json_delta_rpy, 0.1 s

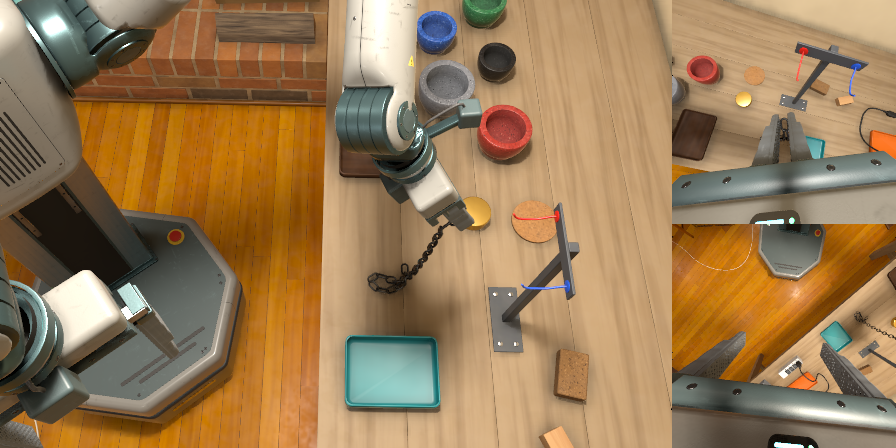R 523 13 1290, 0 0 -100, 0 100 0, 128. L 546 484 1098, 32 39 -86, 93 -31 20, 14. Camera 724 117 1862, -32 27 -91, 61 79 1

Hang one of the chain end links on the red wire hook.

{"left": {"position": {"x": 8.4, "y": 9.5, "z": 9.3}, "rotation": {"roll": 3.4, "pitch": 1.4, "yaw": -3.5}, "grip": 0.00}}
